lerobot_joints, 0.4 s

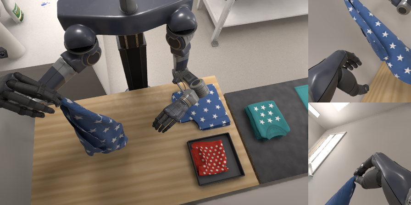R joints 55 85 -15 83 123 -74 -18, 426 -228 1469, 39 78 -48, 22 43 87, 0, tips 16 40 125, 22 52 126, 9 53 127, -13 47 122, -28 49 109. L joints 43 12 -39 122 73 -73 -43, 422 40 1077, 35 -61 -71, -35 61 -71, 57, tips 15 -11 125, 21 -83 125, 4 -83 125, -13 -83 122, -27 -85 109. Torso joints 607. Base. Camera 645 -47 1852, -39 10 -92, 22 97 1
{"right_j1.pos": 55.5, "right_j2.pos": 85.4, "right_j3.pos": -15.5, "right_j4.pos": 83.3, "right_j5.pos": 123.2, "right_j6.pos": -74.5, "right_j7.pos": -18.0, "right_grip.pos": 0, "right_thumb_x.pos": 15.5, "right_thumb_y.pos": 40.5, "right_thumb_z.pos": 124.6, "right_index_x.pos": 22.5, "right_index_y.pos": 52.2, "right_index_z.pos": 126.3, "right_middle_x.pos": 8.9, "right_middle_y.pos": 53.1, "right_middle_z.pos": 126.7, "right_ring_x.pos": -12.6, "right_ring_y.pos": 47.0, "right_ring_z.pos": 121.8, "right_little_x.pos": -28.0, "right_little_y.pos": 49.1, "right_little_z.pos": 109.4, "left_j1.pos": 43.4, "left_j2.pos": 12.2, "left_j3.pos": -38.6, "left_j4.pos": 122.0, "left_j5.pos": 72.7, "left_j6.pos": -72.8, "left_j7.pos": -42.6, "left_grip.pos": 60, "left_thumb_x.pos": 14.7, "left_thumb_y.pos": -10.6, "left_thumb_z.pos": 124.7, "left_index_x.pos": 21.2, "left_index_y.pos": -82.6, "left_index_z.pos": 125.3, "left_middle_x.pos": 3.9, "left_middle_y.pos": -82.8, "left_middle_z.pos": 125.3, "left_ring_x.pos": -12.8, "left_ring_y.pos": -83.2, "left_ring_z.pos": 121.9, "left_little_x.pos": -27.5, "left_little_y.pos": -85.5, "left_little_z.pos": 109.4, "t1.pos": 607.4, "forward.pos": 0.0, "left.pos": 0.0, "turn_left.pos": 0.0}

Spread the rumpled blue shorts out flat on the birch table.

{"right_j1.pos": 51.6, "right_j2.pos": 86.4, "right_j3.pos": -14.8, "right_j4.pos": 76.3, "right_j5.pos": 129.5, "right_j6.pos": -80.6, "right_j7.pos": -23.0, "right_grip.pos": 0, "right_thumb_x.pos": 20.7, "right_thumb_y.pos": 82.0, "right_thumb_z.pos": 100.0, "right_index_x.pos": 18.1, "right_index_y.pos": 27.1, "right_index_z.pos": 113.4, "right_middle_x.pos": 4.9, "right_middle_y.pos": 38.6, "right_middle_z.pos": 118.9, "right_ring_x.pos": -12.6, "right_ring_y.pos": 47.5, "right_ring_z.pos": 121.8, "right_little_x.pos": -27.9, "right_little_y.pos": 49.1, "right_little_z.pos": 109.4, "left_j1.pos": 43.5, "left_j2.pos": 11.8, "left_j3.pos": -38.6, "left_j4.pos": 121.9, "left_j5.pos": 72.7, "left_j6.pos": -72.9, "left_j7.pos": -43.2, "left_grip.pos": 60, "left_thumb_x.pos": 14.8, "left_thumb_y.pos": -10.2, "left_thumb_z.pos": 124.6, "left_index_x.pos": 21.2, "left_index_y.pos": -83.1, "left_index_z.pos": 125.2, "left_middle_x.pos": 4.0, "left_middle_y.pos": -83.4, "left_middle_z.pos": 125.3, "left_ring_x.pos": -12.7, "left_ring_y.pos": -83.0, "left_ring_z.pos": 121.9, "left_little_x.pos": -28.2, "left_little_y.pos": -84.8, "left_little_z.pos": 109.3, "t1.pos": 609.5, "forward.pos": -0.2, "left.pos": 0.1, "turn_left.pos": 0.0}
